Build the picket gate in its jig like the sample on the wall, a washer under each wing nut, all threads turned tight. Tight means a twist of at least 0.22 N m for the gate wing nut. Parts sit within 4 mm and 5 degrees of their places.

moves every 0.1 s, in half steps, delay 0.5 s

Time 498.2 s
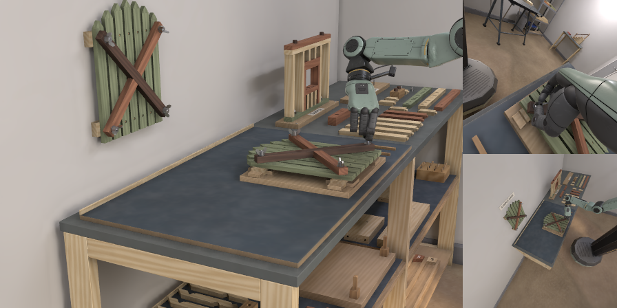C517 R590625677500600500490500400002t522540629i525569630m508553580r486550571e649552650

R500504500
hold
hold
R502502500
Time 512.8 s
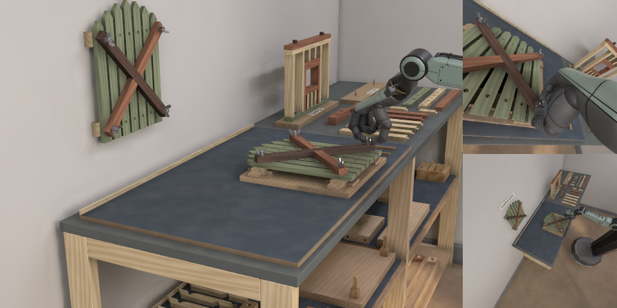C517 R592628677500600500437500578005t523539629i524574631m508552590r487548580e687571611

R500498498500570500500
R500498498500556498500
R500498500500526498500
Ri500498499
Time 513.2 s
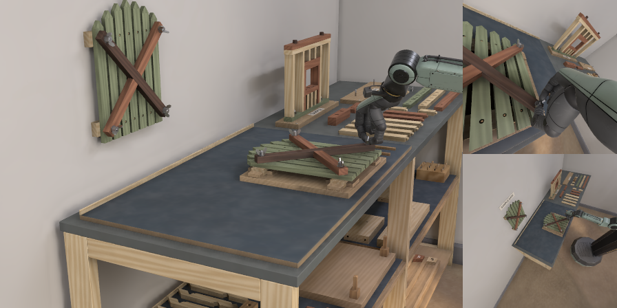C517 R592628677500600500475500597005t523539629i524574631m508552590r487548580e683571612

Rt501501500
hold
R500494500500488500500
R500486500500466500500
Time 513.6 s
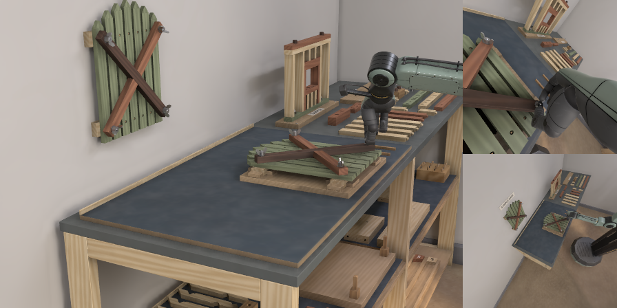C517 R592628677500600501518499598006t522539628i524574631m508552590r487548580e672569615

R500478502500450500500
R502476501500446500500
R502494501498458500500i500501500
R500520500498480500500
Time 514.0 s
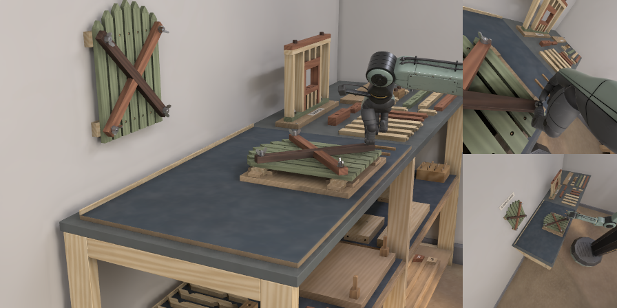C517 R592628677500600500517500599006t522538629i524574631m508552590r487548580e671569616

R500528498500512502500t500499500
R498516499500544502500
R500504498500564500500
R499500496500574498500
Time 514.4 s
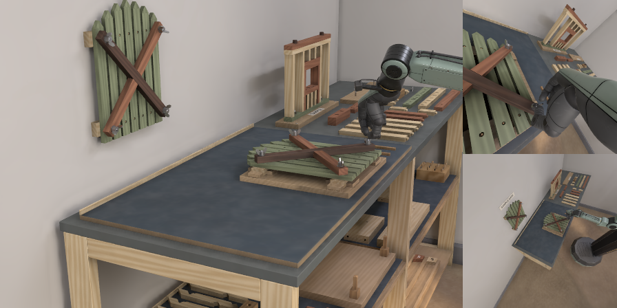C517 R592623677500600500482500598004t522539628i524573630m508552590r487548580e679570613

R499500496500582498500
R500500498500586498500
R500500498500588498500t501501500i500500501
R500498498500576498500
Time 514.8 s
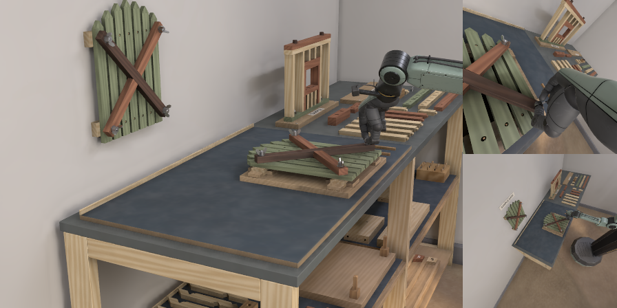C517 R592628677499600500498500600005t522539628i524574630m508552590r487548580e679570614

R500498498500544498500i499500501
hold
hold
R502496501500464500500t502502500i500499500
